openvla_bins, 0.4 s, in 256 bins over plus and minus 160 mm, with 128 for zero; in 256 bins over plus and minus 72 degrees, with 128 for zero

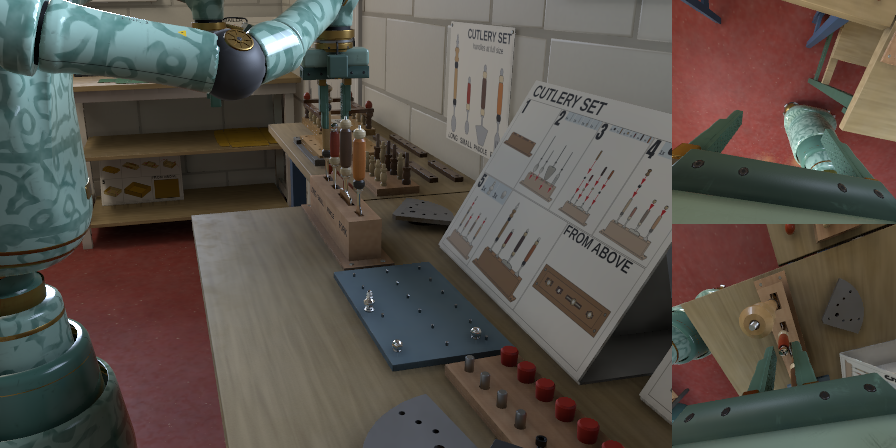R -2 -178 1161, 1 94 33, 99 -7 15, 23. L -258 -268 1421, 1 94 33, 24 32 -92, 110. Base. Camera 402, -1 -94 -33

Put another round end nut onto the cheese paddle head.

128 128 128 129 190 150 0 128 128 128 128 128 128 255 128 128 128
